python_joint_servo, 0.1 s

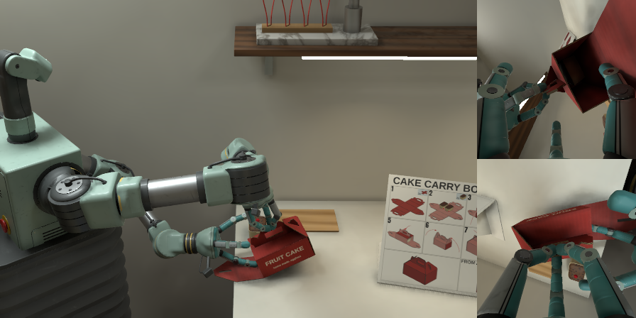R joints 102 41 -115 104 -133 89 111, 562 -268 142, 29 -20 -93, -29 91 -29, 1, tips 0 -6 145, 7 2 144, -9 6 145. L joints 52 0 -106 79 -47 -60 138, 517 -235 90, 70 -71 12, 9 -8 -99, 142, tips 0 81 147, 71 -41 147, -71 -41 146. Torso joints 436. Base. Camera -366 -1282 1102, 55 68 -48, 78 -63 0
right.servo_j([1.780, 0.709, -2.000, 1.814, -2.321, 1.554, 1.945])
right.gripper.move(0.001)
right.move_thumb(0.000, -0.006, 0.145)
right.move_index(0.007, 0.002, 0.144)
right.move_middle(-0.009, 0.006, 0.145)
left.servo_j([0.915, 0.007, -1.843, 1.375, -0.819, -1.047, 2.401])
left.gripper.move(0.142)
left.move_thumb(0.000, 0.081, 0.147)
left.move_index(0.071, -0.041, 0.147)
left.move_middle(-0.071, -0.041, 0.146)
torso.move(0.436)
base.move(0.000, 0.000, 0.000)

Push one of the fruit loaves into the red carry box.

right.servo_j([1.803, 0.691, -2.061, 2.008, -2.555, 1.637, 2.167])
right.gripper.move(0.005)
right.move_thumb(0.000, 0.009, 0.137)
right.move_index(-0.010, -0.005, 0.132)
right.move_middle(0.009, -0.008, 0.132)
left.servo_j([0.911, 0.005, -1.842, 1.370, -0.824, -1.046, 2.412])
left.move_thumb(0.000, 0.086, 0.145)
left.move_middle(-0.071, -0.041, 0.147)
